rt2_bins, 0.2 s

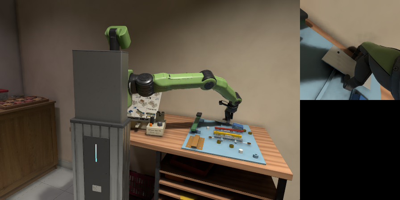R 443 -685 838, 0 1 -100, 100 -9 0, 34, tips 15 13 111, 16 81 113, 6 45 63, -10 43 56. Base. Camera -905 -398 1235, 96 20 -20, 21 -98 4

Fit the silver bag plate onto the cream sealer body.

0 128 128 132 129 127 128 207 128 128 128 128 128 128 128 128 128 128 128 128 128 128 128
